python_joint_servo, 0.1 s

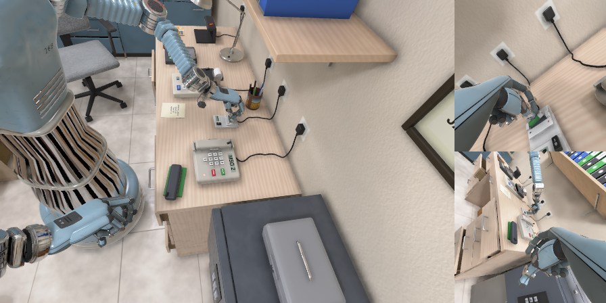R joints -35 79 25 116 123 -37 -83, 395 -350 155, 26 -14 -96, 51 86 1, 59, tips 16 51 128, 25 127 127, 6 126 127, -9 63 72, -21 61 63. L joints 63 53 -73 89 17 -59 92, 675 213 47, 2 -1 -100, -96 -28 -2, 0, tips 14 -84 124, 25 -89 124, 5 -91 126, -9 -63 65, -21 -61 57. Torso joints 270. Camera 622 -536 759, 5 61 -79, 99 7 11
right.servo_j([-0.606, 1.376, 0.428, 2.026, 2.142, -0.651, -1.450])
right.gripper.move(0.059)
right.move_thumb(0.016, 0.051, 0.128)
right.move_index(0.025, 0.127, 0.127)
right.move_middle(0.006, 0.126, 0.127)
right.move_ring(-0.009, 0.063, 0.072)
right.move_little(-0.021, 0.061, 0.063)
left.servo_j([1.096, 0.922, -1.275, 1.549, 0.290, -1.032, 1.613])
left.gripper.move(0.000)
left.move_thumb(0.014, -0.084, 0.124)
left.move_index(0.025, -0.089, 0.124)
left.move_middle(0.005, -0.091, 0.126)
left.move_ring(-0.009, -0.063, 0.065)
left.move_little(-0.021, -0.061, 0.057)
torso.move(0.270)

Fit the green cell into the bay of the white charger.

right.servo_j([-0.603, 1.376, 0.425, 2.025, 2.142, -0.651, -1.450])
right.move_ring(-0.010, 0.063, 0.071)
right.move_little(-0.020, 0.061, 0.062)
left.servo_j([1.094, 0.914, -1.278, 1.538, 0.287, -1.030, 1.613])
left.move_thumb(0.016, -0.091, 0.121)
left.move_index(0.024, -0.085, 0.125)
left.move_middle(0.006, -0.085, 0.125)
left.move_ring(-0.010, -0.063, 0.062)
left.move_little(-0.021, -0.061, 0.054)
